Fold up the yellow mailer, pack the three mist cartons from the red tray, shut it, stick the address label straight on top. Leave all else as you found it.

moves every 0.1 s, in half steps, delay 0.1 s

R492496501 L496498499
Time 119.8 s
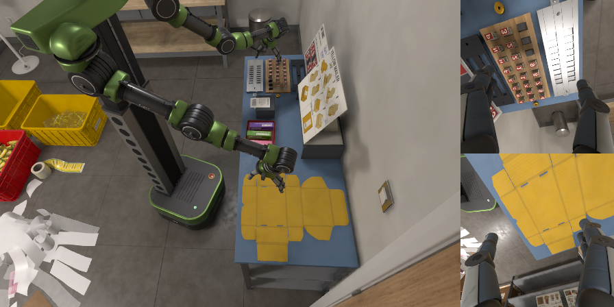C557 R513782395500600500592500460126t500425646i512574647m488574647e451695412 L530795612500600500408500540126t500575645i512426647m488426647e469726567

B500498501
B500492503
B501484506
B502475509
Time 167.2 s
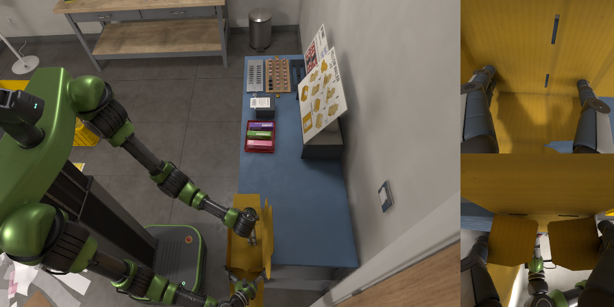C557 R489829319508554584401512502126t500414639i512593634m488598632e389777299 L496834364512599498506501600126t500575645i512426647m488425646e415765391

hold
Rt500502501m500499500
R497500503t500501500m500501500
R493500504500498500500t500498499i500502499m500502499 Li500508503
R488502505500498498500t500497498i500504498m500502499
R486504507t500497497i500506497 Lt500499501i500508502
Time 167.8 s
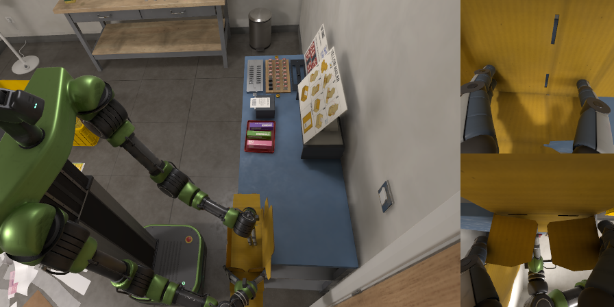C557 R489829319508554584401511502126t500412638i512594634m488600631e388777299 L496834364512599498506501600126t500575645i512426647m488425646e415765391

R484504508t500488492i500507496m500501499
R483504510t500486489m500502498
R483504510500500498500t500487490i500502498 Li500507503
R485506511499502496500t500493493 Li500507503
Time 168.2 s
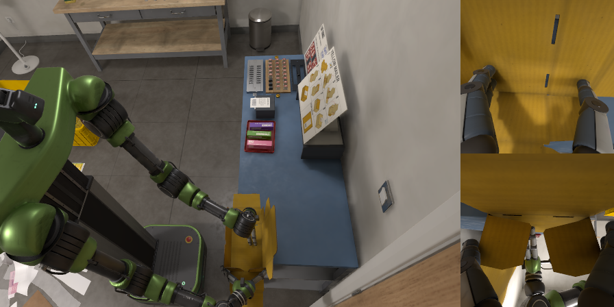C557 R487830319508554584401512501126t500398628i512602630m488601630e386778299 L496834364512599498506501600126t500576646i512427646m488425646e415765391

R487506511t500497497
R489506510500504498500t500501500i500501499
Rt500501501 Li500507502
R492504508500502500500t500501501 Li500506502
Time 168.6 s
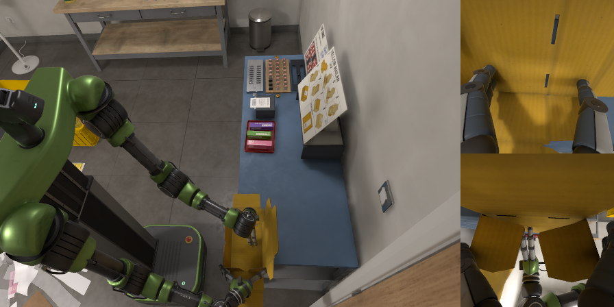C557 R485831321510554584401514503126t500393623i512602629m488602629e383778301 L496834364512599498506501600126t500575646i512426647m488425646e415765391

R494504507t500501500 Lt500498500
hold
Rt500502502
Rt500500499 Lt500499500
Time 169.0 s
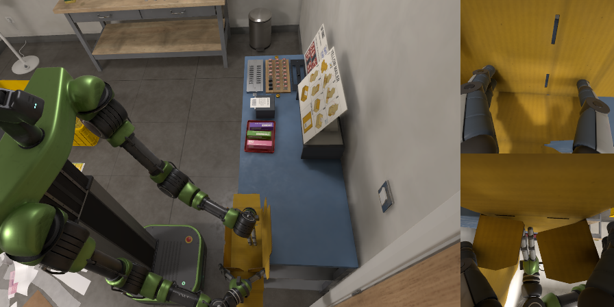C557 R485831321512554583401515505126t500397626i512602629m488602629e382779301 L496834364512599498506501600126t500575645i512426646m488425646e415765390

Li500505502
Rt500501501 Li500505503
Rt500499499
Lt500499501
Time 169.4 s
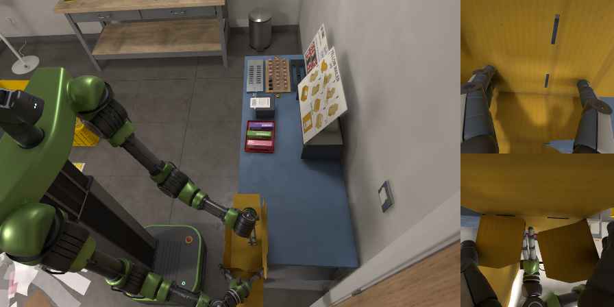C557 R485831321513554583401515505126t500398627i512602629m488602629e382779301 L496834364512599498506501600126t500575645i512426646m488425646e415765391

Ri500499501m500499501
R497502505i500489506m500489506 Li500505502
R499498506501496506500i500487508m500487508
R501496506500498508500i500487508m500487508
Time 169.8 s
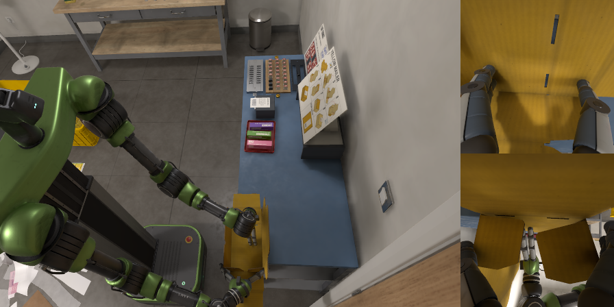C557 R485831321513554583401515505126t500396626i512596633m488596633e382779301 L496834364512599498506501600126t500575645i512426647m488425646e415765391

R501494504500498510500i500488508m500492506 Li500505501
R501496504i500488508m500503498
R503498505i500489507 Li500504501
R503498505i500489506
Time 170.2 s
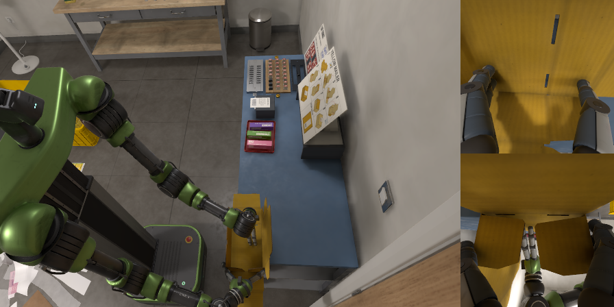C557 R485830321510554584401511505126t500397627i512582642m488591636e383778301 L496834364512599498506501600126t500576645i512426646m488425646e415765391

R503498505t500501501i500501500m500497502
R503498505t500505504i500498501m500492505
Ri500499500
R503498505i500497501
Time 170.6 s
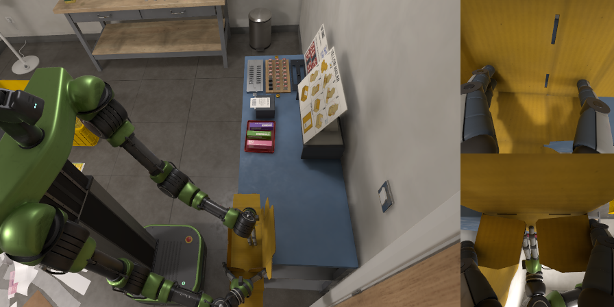C557 R486830321510554584401510505126t500398627i512581643m488588637e384778301 L496834364512599498506501600126t500576645i512426646m488425646e415765391

R503498505t500503503i500496501m500498501 Li500504502
R503498505
hold
Ri500498501
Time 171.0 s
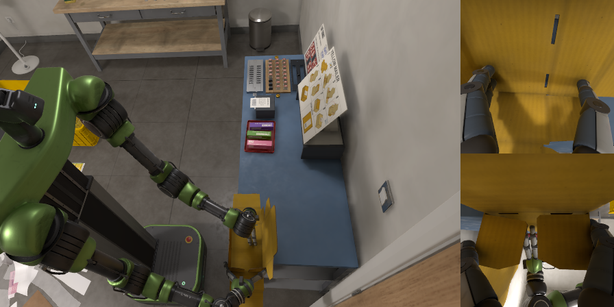C557 R486829320510554584401510505126t500398628i512579643m488586639e384778300 L496834364512599498506501600126t500575645i512426646m488425646e415765391

Li500504502
Rt500503502
hold
Ri500497502
hold
Rt500514511m500499501
Rt500518512i500496502
